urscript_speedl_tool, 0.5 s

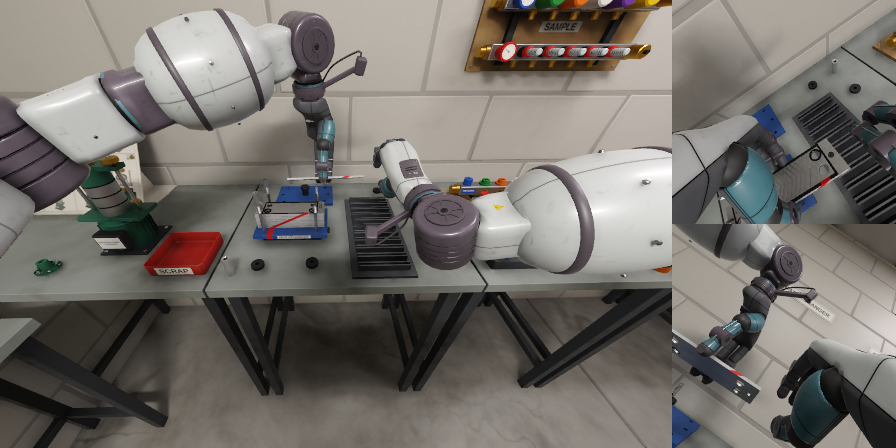R 109 226 493, -6 53 84, -10 -84 53, 26, tips 21 34 153, 30 81 155, 5 81 155. L -29 236 507, 2 89 -46, 0 -46 -89, 53, tips 21 -21 153, 29 -94 154, 5 -94 155. Base. Head -1 37. Camera 1230, 0 61 79, 100 0 0

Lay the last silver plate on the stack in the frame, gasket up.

speedl(in_tool([-0.099, 0.018, 0.155, 0.64, 0.19, -0.28]), a=5) # right
rq_move(197) # right
set_thumb([0.000, 0.000, 0.000]) # right
set_index([0.000, 0.000, 0.000]) # right
set_middle([0.000, 0.000, 0.000]) # right
speedl(in_tool([-0.073, 0.001, 0.008, 0.36, -0.01, -0.01]), a=5) # left
rq_move(175) # left
set_thumb([0.000, 0.000, 0.000]) # left
set_index([0.000, 0.000, 0.000]) # left
set_middle([0.000, 0.000, 0.000]) # left
set_base([0.000, 0.000, 0.000])
set_head([0.00, 0.00])
